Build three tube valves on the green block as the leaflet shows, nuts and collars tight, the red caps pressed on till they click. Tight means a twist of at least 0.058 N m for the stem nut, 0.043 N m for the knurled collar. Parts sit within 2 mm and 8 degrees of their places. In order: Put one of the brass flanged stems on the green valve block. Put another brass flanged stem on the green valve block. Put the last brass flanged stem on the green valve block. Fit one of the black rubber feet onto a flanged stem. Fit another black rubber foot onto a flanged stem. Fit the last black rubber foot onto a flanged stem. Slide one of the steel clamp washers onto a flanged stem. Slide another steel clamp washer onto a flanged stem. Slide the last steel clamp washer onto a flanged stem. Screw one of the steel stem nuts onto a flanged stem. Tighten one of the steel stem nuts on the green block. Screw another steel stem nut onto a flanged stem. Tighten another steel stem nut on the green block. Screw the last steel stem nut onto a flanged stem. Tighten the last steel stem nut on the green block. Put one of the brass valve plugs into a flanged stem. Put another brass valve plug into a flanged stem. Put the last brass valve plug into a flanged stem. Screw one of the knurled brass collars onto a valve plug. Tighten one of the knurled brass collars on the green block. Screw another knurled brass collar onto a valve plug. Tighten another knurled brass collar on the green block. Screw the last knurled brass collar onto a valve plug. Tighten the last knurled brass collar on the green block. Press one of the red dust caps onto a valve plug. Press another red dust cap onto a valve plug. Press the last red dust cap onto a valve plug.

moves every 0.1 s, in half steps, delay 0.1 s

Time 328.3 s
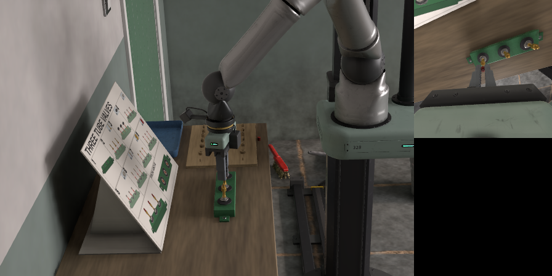C525 R495700624500600500529500596008e561583640

hold
R498510501
R498522501
R500522500
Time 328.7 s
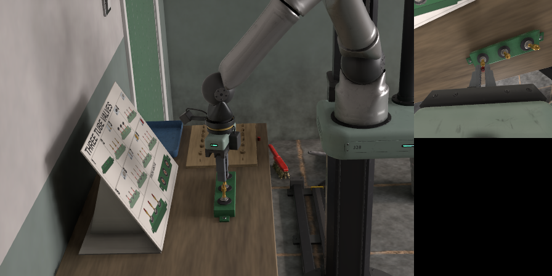C525 R495702624500600500529500596008e561583640

R500514500
R500508500
hold
hold
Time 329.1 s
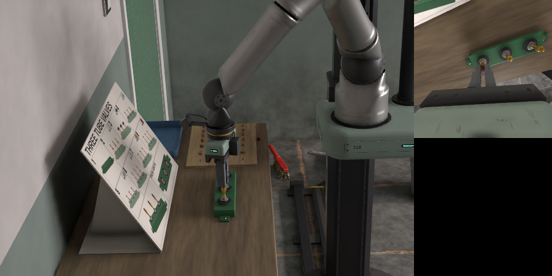C525 R494705624500600500530500596008e559584639

hold
hold
R500506500
R500512500
